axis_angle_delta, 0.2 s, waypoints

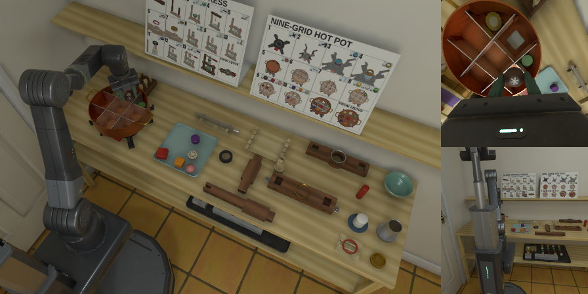R 592 127 219, 0 0 -100, 79 -61 0, 42. Base. Camera -96 -641 1336, 48 24 -85, 44 -90 0

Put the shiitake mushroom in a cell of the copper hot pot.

position: -2.3 10.6 -1.1; rotation: -0.01 0.01 -1.00 3.5; gripper: 4.0
base: 0.0 -0.1 0.0
